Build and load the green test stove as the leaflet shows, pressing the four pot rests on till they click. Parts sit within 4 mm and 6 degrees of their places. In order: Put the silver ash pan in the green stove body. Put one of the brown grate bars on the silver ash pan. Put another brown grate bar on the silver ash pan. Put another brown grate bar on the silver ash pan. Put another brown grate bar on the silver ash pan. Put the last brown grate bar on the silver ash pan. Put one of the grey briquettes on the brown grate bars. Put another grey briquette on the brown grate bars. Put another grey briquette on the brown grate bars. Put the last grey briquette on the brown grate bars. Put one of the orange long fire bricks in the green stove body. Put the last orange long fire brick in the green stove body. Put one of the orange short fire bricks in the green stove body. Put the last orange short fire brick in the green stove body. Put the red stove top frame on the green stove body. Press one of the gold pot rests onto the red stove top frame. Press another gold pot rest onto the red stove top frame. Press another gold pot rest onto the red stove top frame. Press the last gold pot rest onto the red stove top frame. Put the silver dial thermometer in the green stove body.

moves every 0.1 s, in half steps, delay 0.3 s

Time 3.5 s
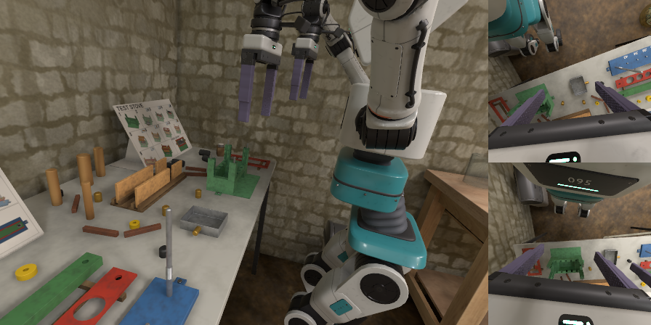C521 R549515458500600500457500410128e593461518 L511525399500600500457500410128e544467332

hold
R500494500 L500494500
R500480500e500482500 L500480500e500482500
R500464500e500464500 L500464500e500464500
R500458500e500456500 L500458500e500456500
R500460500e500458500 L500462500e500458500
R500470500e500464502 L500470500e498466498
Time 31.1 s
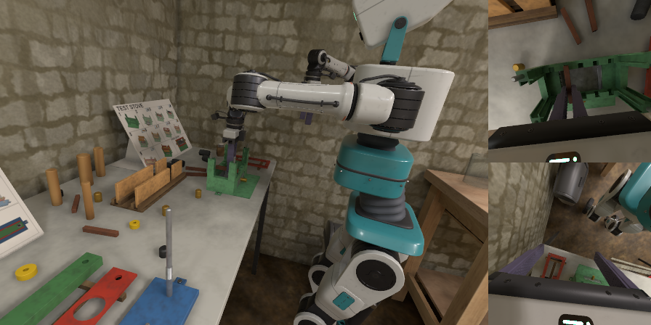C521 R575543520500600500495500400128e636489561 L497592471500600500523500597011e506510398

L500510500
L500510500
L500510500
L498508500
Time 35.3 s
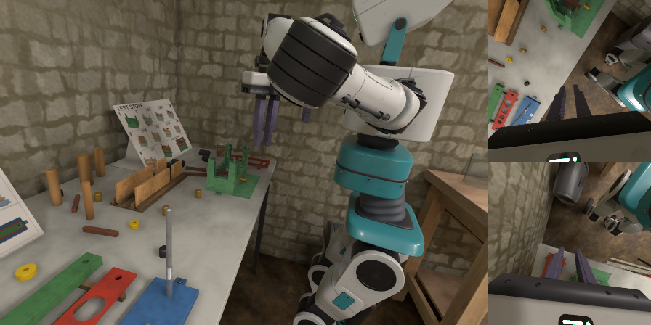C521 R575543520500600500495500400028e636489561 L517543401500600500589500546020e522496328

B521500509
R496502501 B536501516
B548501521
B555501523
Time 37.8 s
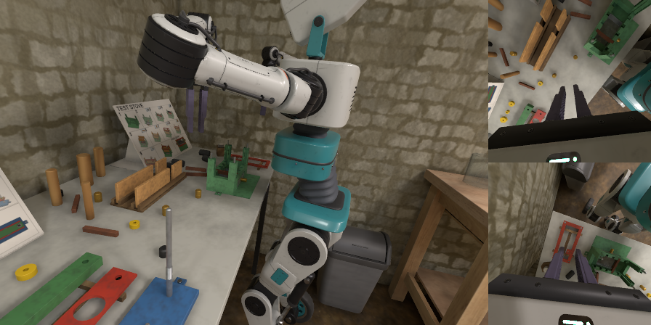C521 R528543539500600500495500400028e589489580 L470543419500600500589500546020e475496347

R419540459
R413544454e402488479
R411546454e403494473
R413546454e407502469
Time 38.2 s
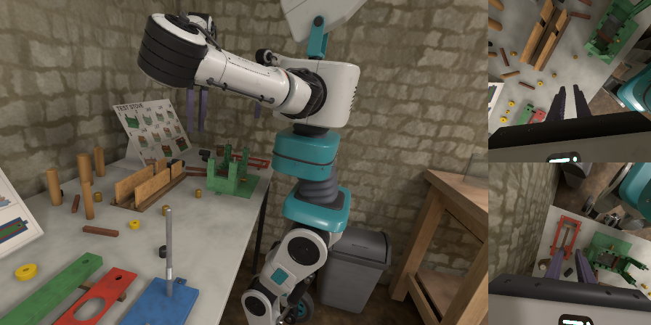C521 R521546536500600500495500400028e579487579 L470543419500600500589500546020e475495347

R413544456e410506462
R411544456e413510458
R411544454e414516451
R411546454
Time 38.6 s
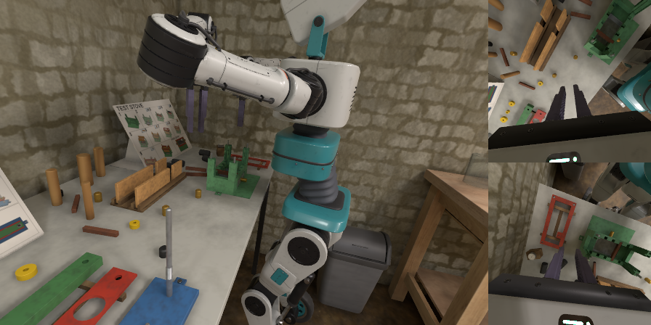C521 R502556526501600500495500400028e556486573 L470543419500600500589500546020e475495347

R411546456
R411548456
R415550457
R424562462
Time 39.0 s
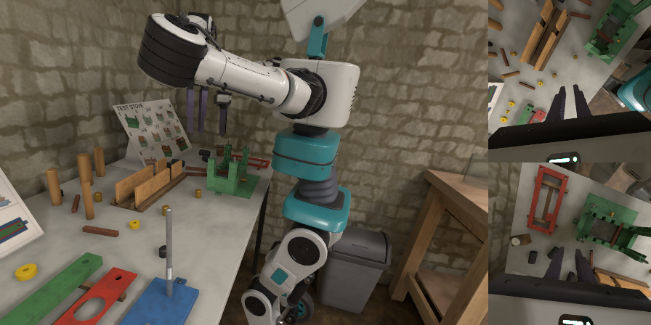C521 R480567514501600500495500400028e537489562 L470543419500600500589500546020e475495347

R435574469
R459580482
R481580493
R494568501
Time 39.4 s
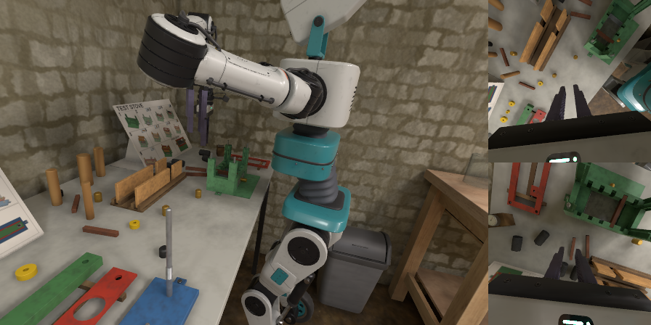C521 R462579505501600500495500400028e522498547 L470543419500600500589500546020e475495347

R498552502
R498528502
hold
hold
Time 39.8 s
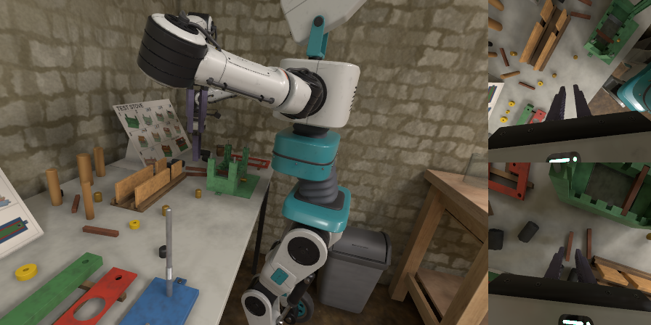C521 R457596502501600500495500400028e517508541 L470543420500600500589500546020e475495347

R500516500
R500534498e497512492
R500538498
R500530500
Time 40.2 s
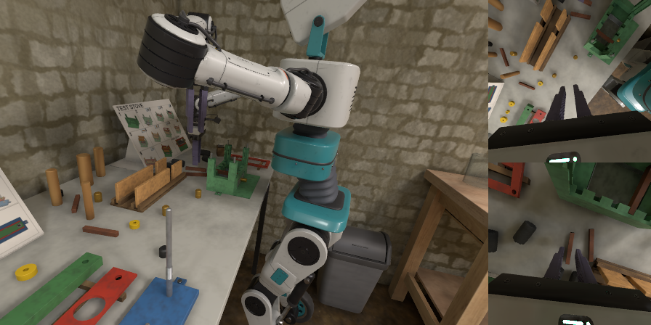C521 R457600502500600500495500400028e517510541 L470543419500600500589500546020e475496347

R502518500
hold
hold
R498500500500500500472
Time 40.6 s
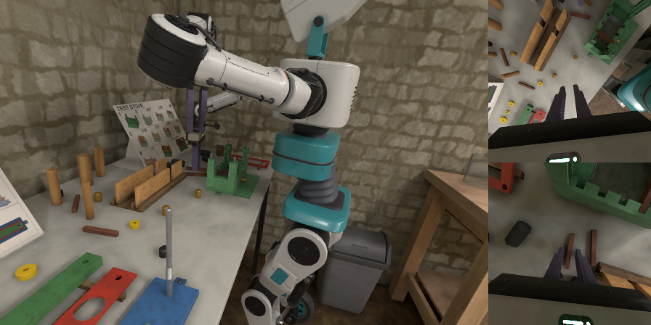C521 R457607502500600500495500400028e517514539 L470543419500600500589500546020e475496347

hold
R500500500
hold
hold
